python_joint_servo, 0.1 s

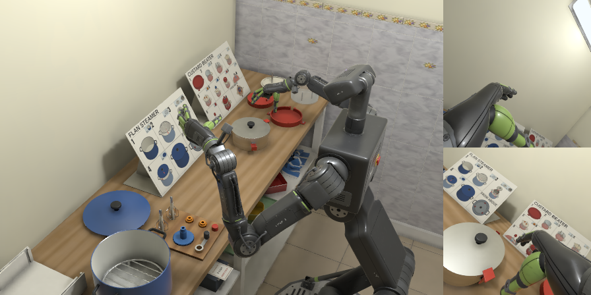R joints 14 62 4 94 80 -57 -14, 522 -439 141, 28 16 -95, 92 24 32, 96, tips 15 -8 124, 24 102 125, 6 103 125, -10 40 66, -21 39 60. L joints 45 39 18 117 78 -68 74, 464 264 500, 33 -94 0, -92 -32 -24, 96, tips 15 12 123, 21 -106 124, 4 -106 125, -13 -107 122, -28 -104 102. Torso joints 441. Base. Camera -245 1531 1400, 36 -73 -58, -89 -45 1
right.servo_j([0.244, 1.083, 0.078, 1.645, 1.397, -0.990, -0.251])
right.gripper.move(0.096)
right.move_thumb(0.015, -0.008, 0.124)
right.move_index(0.024, 0.102, 0.125)
right.move_middle(0.006, 0.103, 0.125)
right.move_ring(-0.010, 0.040, 0.066)
right.move_little(-0.021, 0.039, 0.060)
left.servo_j([0.779, 0.684, 0.317, 2.044, 1.357, -1.192, 1.293])
left.gripper.move(0.096)
left.move_thumb(0.015, 0.012, 0.123)
left.move_index(0.021, -0.106, 0.124)
left.move_middle(0.004, -0.106, 0.125)
left.move_ring(-0.013, -0.107, 0.122)
left.move_little(-0.028, -0.104, 0.102)
torso.move(0.441)
base.move(0.000, 0.000, 0.000)

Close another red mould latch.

right.servo_j([0.497, 1.072, -0.151, 1.619, 1.299, -1.112, -0.250])
right.move_thumb(0.015, -0.009, 0.124)
right.move_little(-0.021, 0.039, 0.059)
left.servo_j([0.778, 0.684, 0.317, 2.044, 1.358, -1.193, 1.292])
